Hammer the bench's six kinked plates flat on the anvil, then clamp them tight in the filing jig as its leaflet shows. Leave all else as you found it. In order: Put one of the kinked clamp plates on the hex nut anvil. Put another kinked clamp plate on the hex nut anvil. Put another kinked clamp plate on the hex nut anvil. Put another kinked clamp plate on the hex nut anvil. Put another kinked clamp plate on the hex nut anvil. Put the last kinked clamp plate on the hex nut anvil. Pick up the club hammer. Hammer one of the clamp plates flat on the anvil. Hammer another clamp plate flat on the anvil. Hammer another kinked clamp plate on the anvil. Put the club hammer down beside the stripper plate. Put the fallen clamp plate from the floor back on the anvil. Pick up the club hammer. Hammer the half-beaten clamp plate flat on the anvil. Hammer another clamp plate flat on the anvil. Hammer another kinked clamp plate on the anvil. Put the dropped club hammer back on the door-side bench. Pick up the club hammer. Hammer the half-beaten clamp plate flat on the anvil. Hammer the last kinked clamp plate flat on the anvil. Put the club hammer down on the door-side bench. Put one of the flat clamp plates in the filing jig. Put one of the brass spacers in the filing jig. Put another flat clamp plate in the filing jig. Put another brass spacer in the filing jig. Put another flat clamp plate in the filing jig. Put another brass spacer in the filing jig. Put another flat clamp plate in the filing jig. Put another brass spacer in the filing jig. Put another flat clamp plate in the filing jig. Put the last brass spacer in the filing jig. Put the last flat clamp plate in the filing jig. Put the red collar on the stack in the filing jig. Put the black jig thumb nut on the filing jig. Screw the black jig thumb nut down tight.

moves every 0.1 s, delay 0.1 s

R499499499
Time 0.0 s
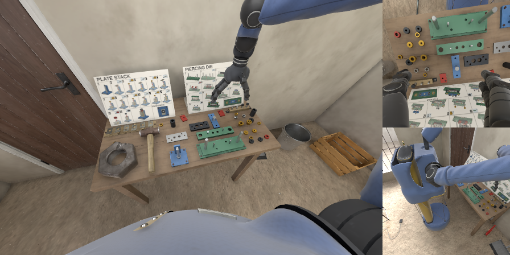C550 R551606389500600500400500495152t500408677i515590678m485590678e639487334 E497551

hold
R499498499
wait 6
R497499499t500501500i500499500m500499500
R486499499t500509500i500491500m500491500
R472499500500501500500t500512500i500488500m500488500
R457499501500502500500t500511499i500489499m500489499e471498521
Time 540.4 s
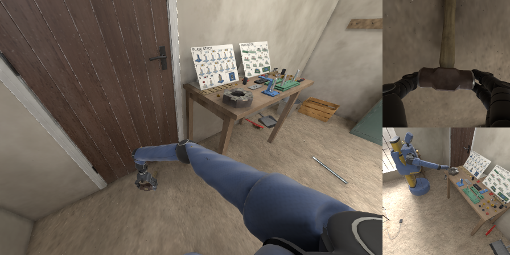C538 R408758381499599485600500493109t500433677i515565678m485565678e495619356 E486538

R495480496491515501500e500498502
R496480496491515502500e504502503
R495480496491515503500e507503504
R496481495491515503500e511504505
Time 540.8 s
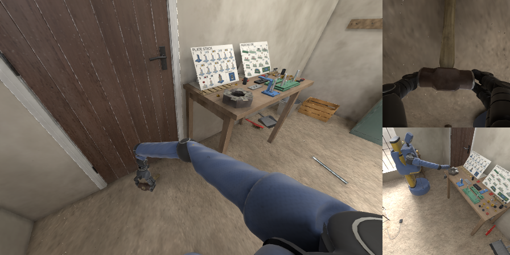C538 R406752379492596473596500472109t500433677i515565678m485565678e499619357 E486538

R496482496491514503500e513505505
R496482496491514504500e518507506
R496482497491514505500e520508505
R497483496491514506500e523511505
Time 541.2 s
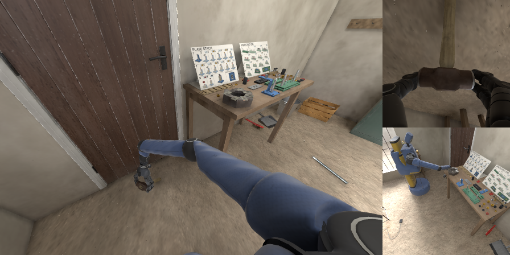C538 R404745377481592464588500452109t500433677i515565678m485565678e507621360 E486538

R496484495491514506500e525514503
R497485496492513506500e527514502
R497486497492513507500e528516501
R498487497492513507500e530517498
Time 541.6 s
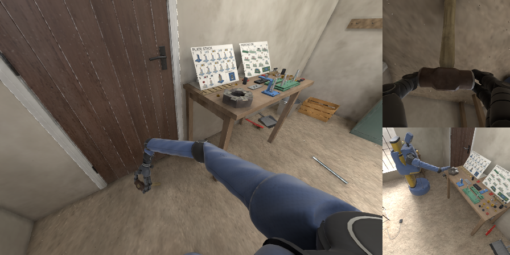C538 R401740375467585459577500436109t500433676i515565678m485565678e520627361 E486538

R497487496492513508500e531519497
R497488495493512508500
R497489496494512508500
R498490496494511508500
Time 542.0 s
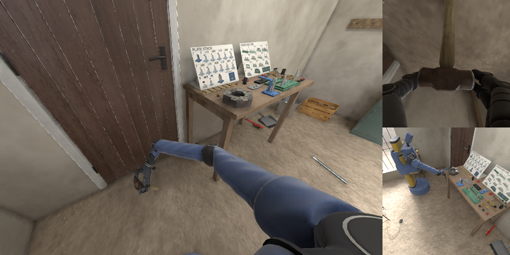C538 R400737374451576458564500423109t500433676i515565678m485565678e533635359 E486538

R497490496494511509500
R498491496495510509500
R498492496495509508500
R498488497497506505500
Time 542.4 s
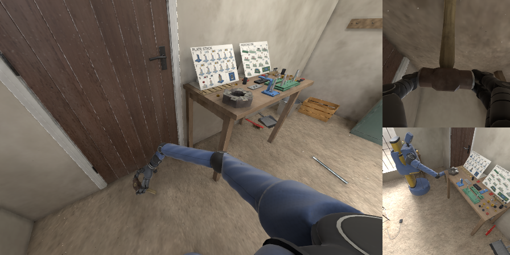C538 R398734372437567462552500415109t500433676i515565678m485565678e544644354 E486538

R500484499
R500478500
R501477500
R500474501
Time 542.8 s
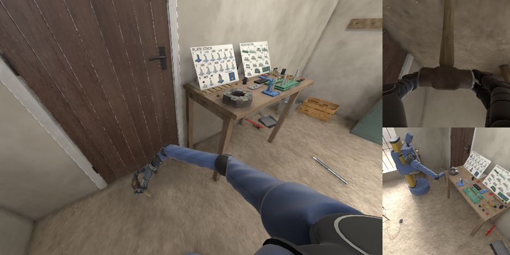C538 R397728372433565463549500413109t500433676i515565678m485565678e548644354 E486538

R500473501
R500475500
R501481499
R501488500
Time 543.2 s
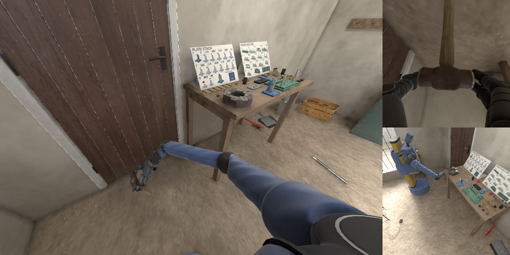C538 R397719372433565463548500413109t500433676i515565678m485565678e550642356 E486538

hold
hold
R500496500
hold
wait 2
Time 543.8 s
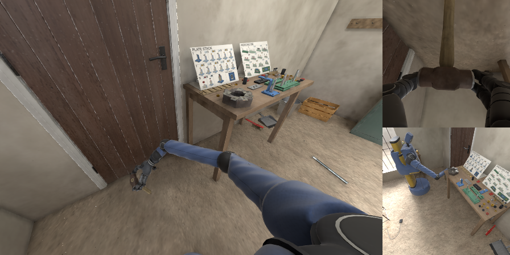C538 R397718372433565463549500413109t500433676i515565678m485565678e550642356 E486538

hold
B497495504
B491486511
B484475520
B478466527
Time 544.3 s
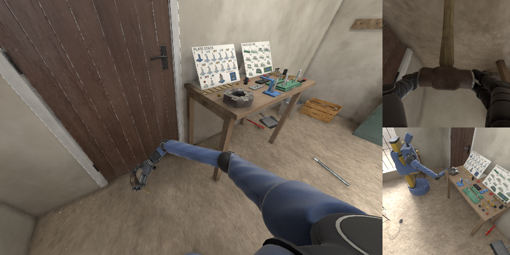C538 R398718372433565463549500413109t500433676i515565678m485565678e551641356 E486538

B474458533
B470452538
B467447542
B464443545
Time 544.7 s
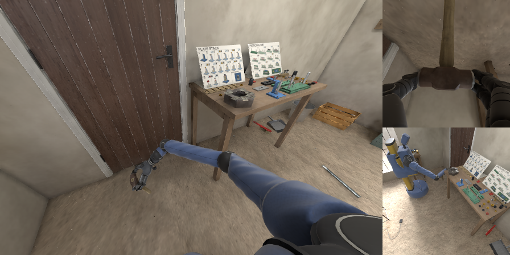C538 R398718372433565463549500413109t500433676i515565678m485565678e551642357 E486538

B464443545
B465444544
B467446541
B470451538
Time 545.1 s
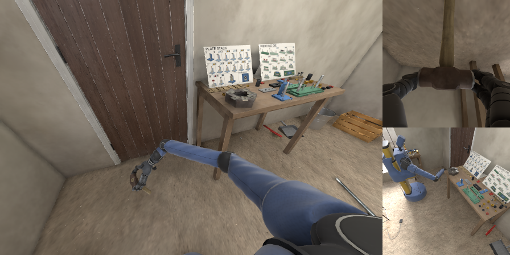C538 R397718372433564463549500413109t500433676i515565678m485565678e549642357 E486538

B475460532
B480468525
B486477517
B492488510
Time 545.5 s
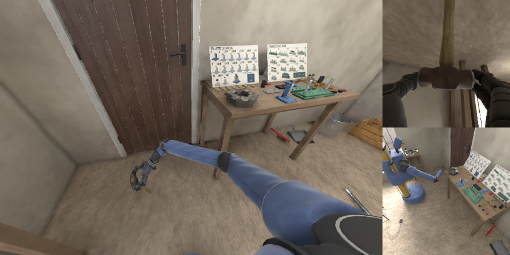C538 R397718372433564463549500413109t500433676i515565678m485565678e549642357 E486538

hold
hold
hold
hold
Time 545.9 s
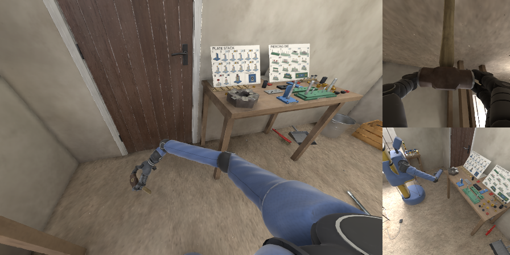C538 R398718372433565463549500413109t500433676i515565678m485565678e550642357 E486538

hold
R500493500e499496501
R500488500e499491501
R500481500e499485500
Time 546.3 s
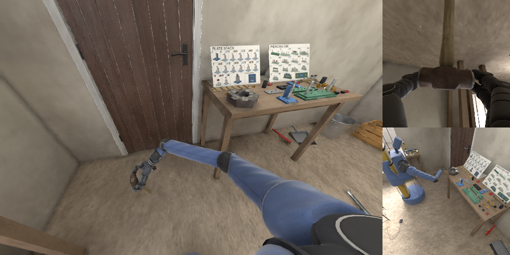C538 R397718372433564463549500413109t500433676i515565678m485565678e550641357 E486538

R501476500e500480500
R501472500e500477501
R501469500e500476502
R501472500e500477502
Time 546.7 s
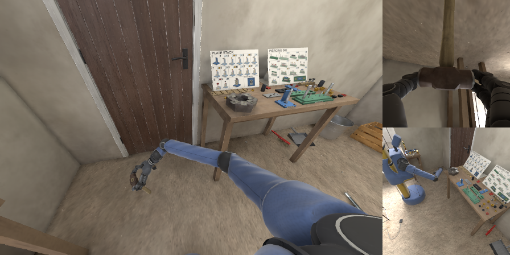C538 R397716372433564463549500413109t500433676i515565678m485565678e551642357 E486538

R501474500e499477501
R501474500e499477501
R500474500e499477501
R500475500e499478501
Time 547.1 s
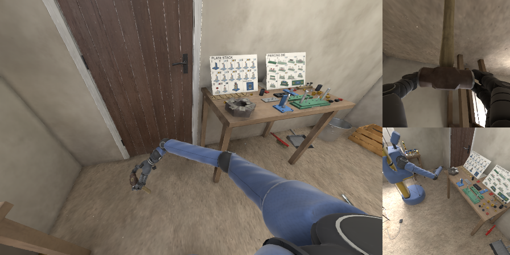C538 R397716372433565463549500413109t500433676i515565678m485565678e551641357 E486538

R501476500e499478500
R501475500e499477500
R501473500e499476501
R500474500e499477501
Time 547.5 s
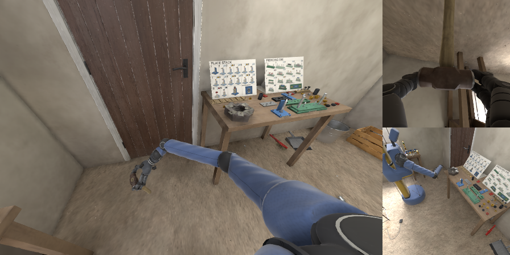C538 R398716372433564463549500413109t500433676i515565678m485565678e551642357 E486538

R500475500e499478501
R500476500e499478501
R500476500e499478501
R501475500e499478501
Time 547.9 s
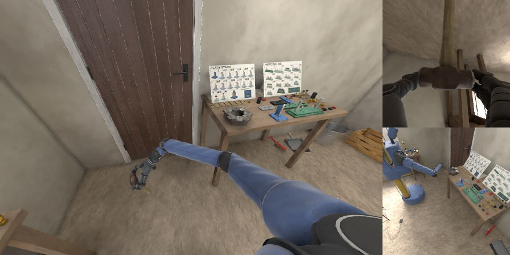C538 R397716372433564463549500413109t500433676i515565678m485565678e551641357 E486538

R501475500e499478500
R501474500e499477500
R500476499e498477500
R500479500e497478500
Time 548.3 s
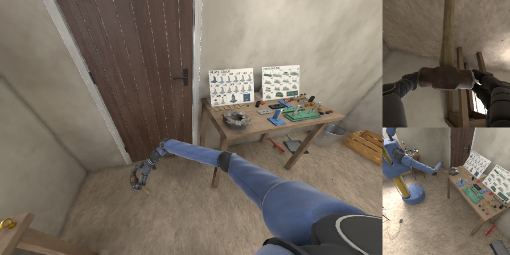C538 R398717372433564463549500413109t500433676i515565678m485565678e551641357 E486538

R500485500e497484500
hold
hold
hold
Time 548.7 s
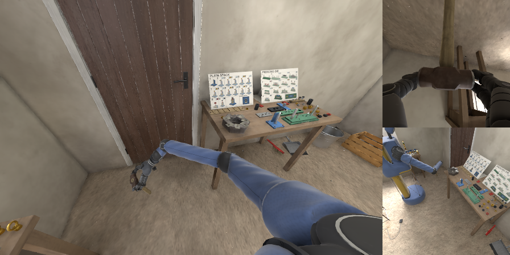C538 R397718372433565463549500413109t500433676i515565678m485565678e550642356 E486538

hold
hold
R508485501500501500500
R516474502500503500500
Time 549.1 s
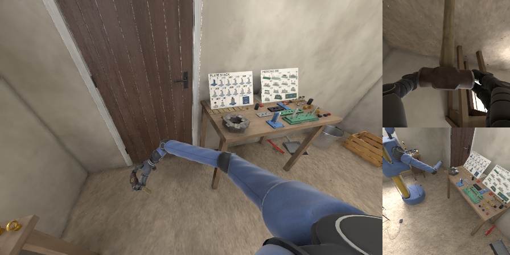C538 R399716372433564463548500412109t500433676i515565678m485565678e552642356 E486538

R525463505500505500500
R530457505500506500500
R532453505500507500500
R532453504500507500500
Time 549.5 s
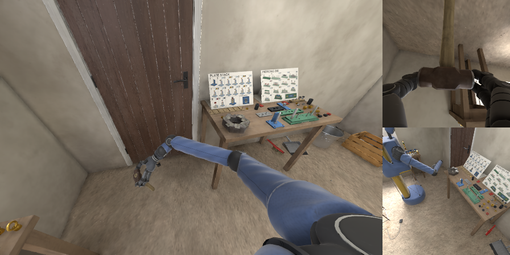C538 R410701374430565469540500408109t500433676i515565678m485565678e569640357 E486538

R531454504500508500500
R532453505500509500500
R532453505500509500500
R532453505500510500500
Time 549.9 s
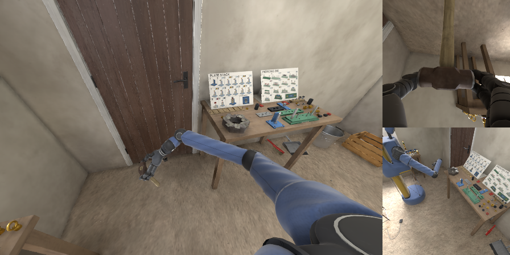C538 R423683376427565479528500404109t500433676i515565678m485565678e586637356 E486538

R531453505499510500500
R531454504499510500500
R531453505500511500500
R532453504500512500500
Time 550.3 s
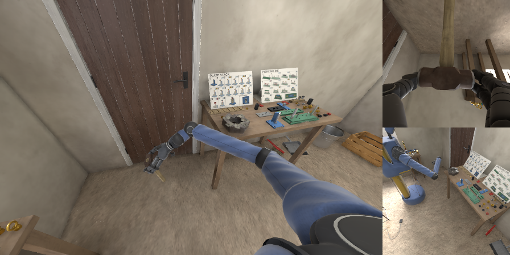C538 R435666379425565491512500401109t500433676i515565678m485565678e601632354 E486538

R531453504500512501500
R530453504500512501500
R530453504500512500500
R531453504500512500500
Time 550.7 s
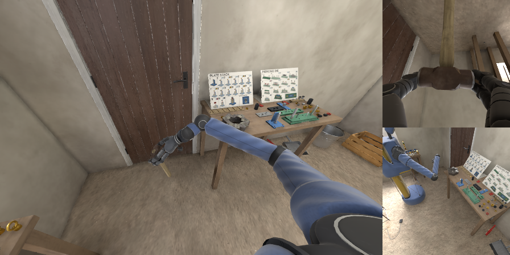C538 R448647381424564505493500400109t500433676i515565678m485565678e614624353 E486538

R531454504500512500500
R531453504500512500500
R530452504500512500500
R530453504500513499500
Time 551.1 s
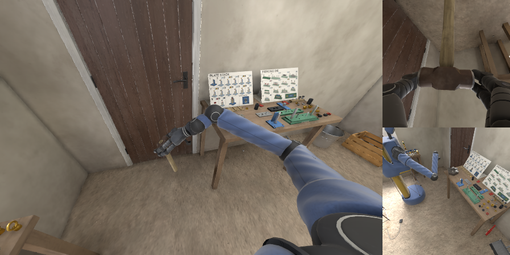C538 R463627384426564521473500404109t500433676i515565678m485565678e624614353 E486538

R530453504500512499500
R530453504500512500500
R531453505500512500500
R531453504500512499500
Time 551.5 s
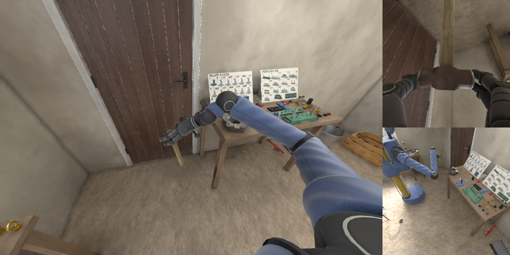C538 R476609386431564534456500410109t500433676i515565678m485565678e631601354 E486538

R529452504500511499500
R530452504500511499500
R530452505500511499500
R530452505500511499500
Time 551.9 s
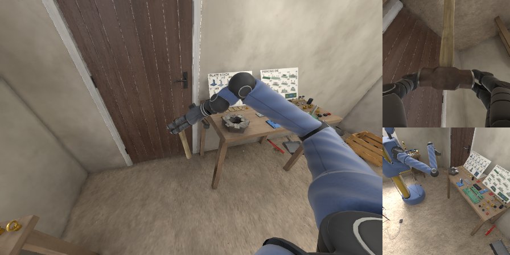C538 R487594388436564543444500417109t500433676i515565678m485565678e636586356 E486538

R530452505500510499500
R530453505500510500500
R530453505500509500500e518461492
R528455504500508499500e523452488
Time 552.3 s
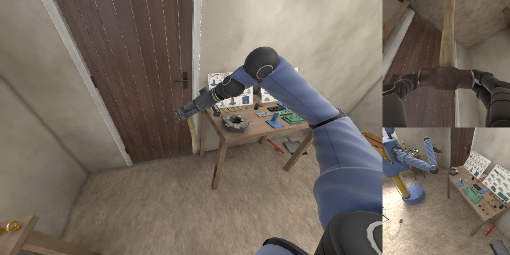C538 R500576391443564551433499426109t500433676i515565678m485565678e641570355 E486538

R525459504500507499500e526449483
R522463503500506499500
R519468502500504499500
R515473502500503500500e523465477
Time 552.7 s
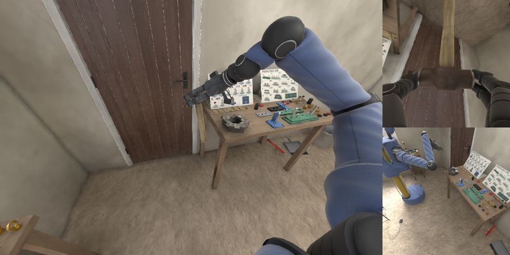C538 R510562393448564556427500432109t500433676i515565678m485565678e648554351 E486538

R512478501500502500500e525463474
R510480499501502500500e520474479
R505488498e510489488
R501493499e506497493
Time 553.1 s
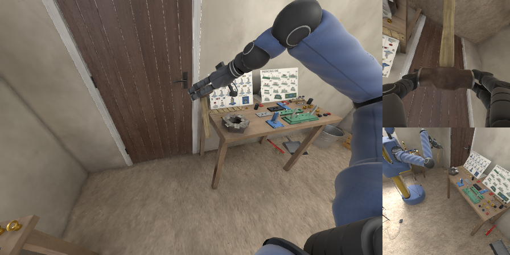C538 R514557394449564558425500434109t500433676i515565678m485565678e654543345 E486538

Re505502495
hold
hold
B500497500
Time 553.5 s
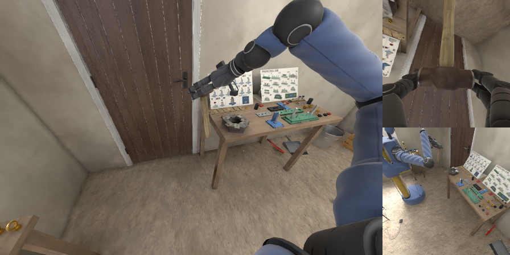C538 R514557394449564558425500434109t500433676i515565678m485565678e654542344 E486538

B500493501
B500489501
B500484501
B501479502
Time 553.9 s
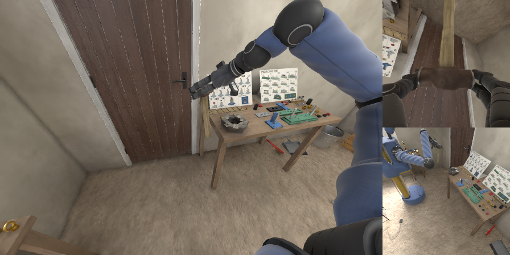C538 R514557394449564558425500434109t500433676i515565678m485565678e655542344 E486538

B501475502
B501471502
B502467503
B502463503
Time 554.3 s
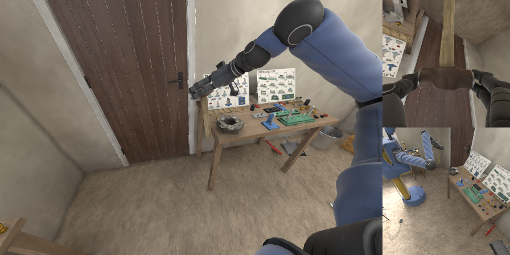C538 R514557394449564558425500434109t500433676i515565678m485565678e653542344 E486538

B502459503
B502456503
B502453504
B502451504
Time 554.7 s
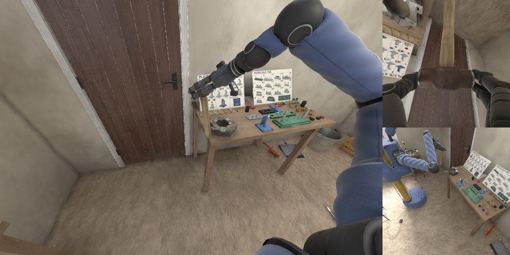C538 R514557394449564558425500434109t500433676i515565678m485565678e655542344 E486538

B502450504
B502448504
B502445504
B502445504
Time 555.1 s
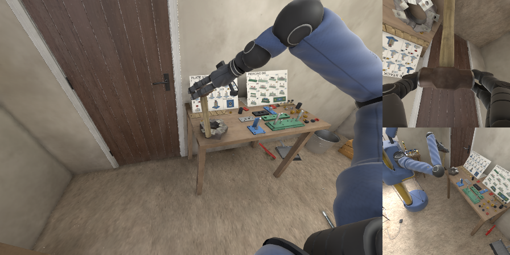C538 R514557394449564558425500434109t500433676i515565678m485565678e652542343 E486538

B502445504
B502445504
B503446504
B503447504
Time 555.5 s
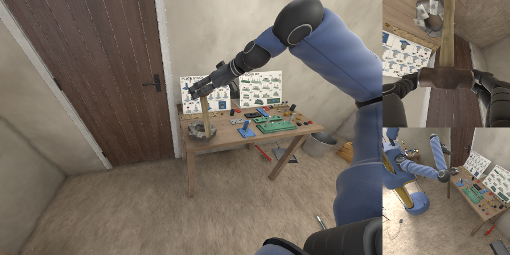C538 R514557394449564558425500434109t500433676i515565678m485565678e654542345 E486538

B502448504
B502450504
B502453504
B502455504
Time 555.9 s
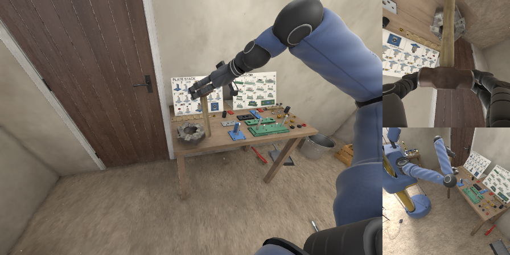C538 R514557394449564558425500434109t500433676i515565678m485565678e652542344 E486538

B502457503
B502461503
B501465503
B501469502
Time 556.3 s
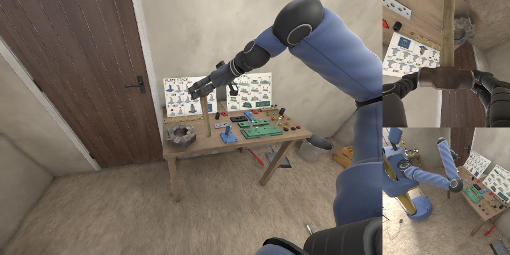C538 R513557394449564557425500434109t500433676i515565678m485565678e653542344 E486538

B501473502
B501477502
B501482502
B501487501
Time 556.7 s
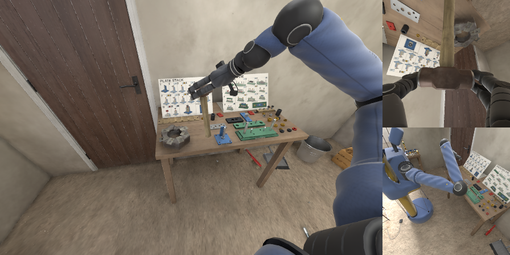C538 R513557394449564558425500434109t500433676i515565678m485565678e653542345 E486538

B500491500
hold
hold
hold
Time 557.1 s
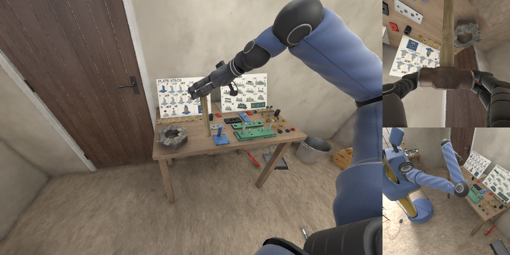C538 R513557394449564558425500434109t500433676i515565678m485565678e654542345 E486538

hold
hold
hold
hold
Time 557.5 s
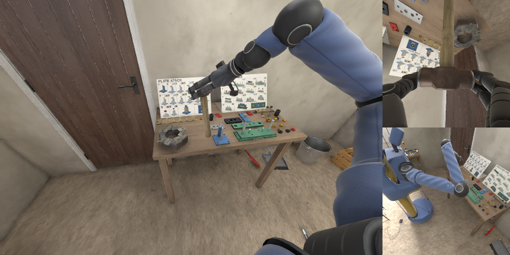C538 R514557394449564558425500434109t500433676i515565678m485565678e654542344 E486538

hold
R500506498e511503490
R501518498e516503484
R503526498500499499500e519500479
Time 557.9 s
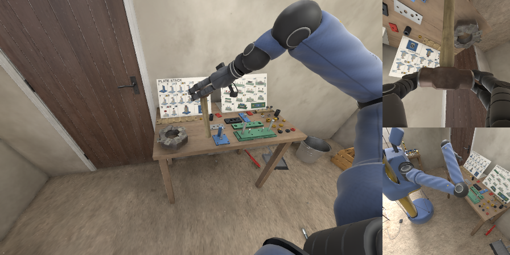C538 R514561394449564558425500434109t500433676i515565678m485565678e656542342 E486538

R503527498e519503480
R503527498499499499500e516509484
R502526498
R502521498
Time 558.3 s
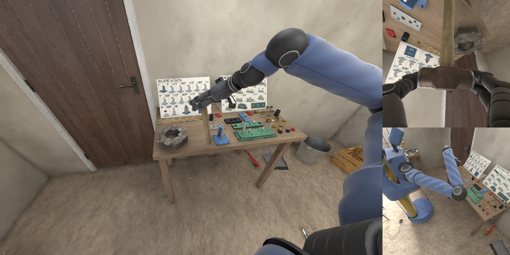C538 R515574394449565556426500433109t500433676i515565678m485565678e661545338 E486538

R501516498
R498507502498501498500
R494502506496503497500
R490498510495504496500
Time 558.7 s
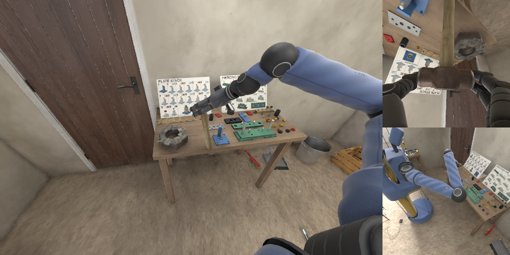C538 R514580396451568555425500434109t500433676i515565678m485565678e658547340 E486538

R490499512494505495500e478485522
R491500513494506494500e477477521
R492500514494507494500e478471518
R493501514493507494500e479472516
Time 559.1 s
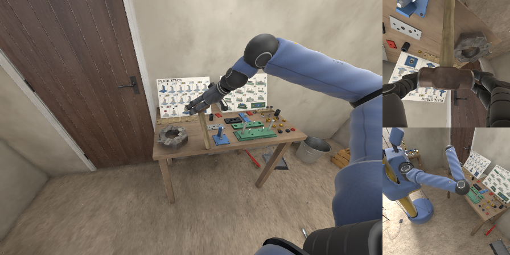C538 R511582402461576552420499440109t500433676i515565678m485565678e648538350 E486538

R493502515493506494500e477473515
R493503517492506494500e477473514
R494504518492507495500e476472512
R495505518492507495500e476474511
